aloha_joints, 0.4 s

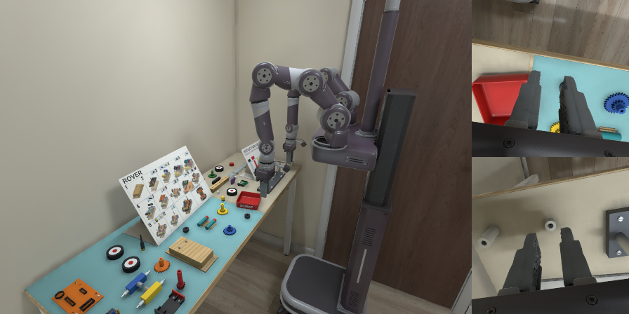R joints 15 44 43 94 3 -2 -18, 347 -268 66, -1 0 -100, 0 100 0, 25. L joints 21 38 30 122 0 -11 -21, 287 277 131, 0 0 -100, 1 100 0, 24. Torso joints 854. Base. Camera -64 1141 684, 46 -80 -38, -87 -49 -1
[0.373, 0.667, 0.530, 2.134, -0.006, -0.188, -0.375, 0.26, 0.268, 0.773, 0.756, 1.645, 0.048, -0.028, -0.318, 0.27, 0.854, 0.000, 0.000, 0.000]

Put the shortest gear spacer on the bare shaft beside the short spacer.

[0.374, 0.664, 0.530, 2.136, -0.006, -0.187, -0.376, 0.26, 0.268, 0.943, 0.771, 1.501, 0.006, -0.077, -0.276, 0.27, 0.853, 0.000, 0.000, 0.000]
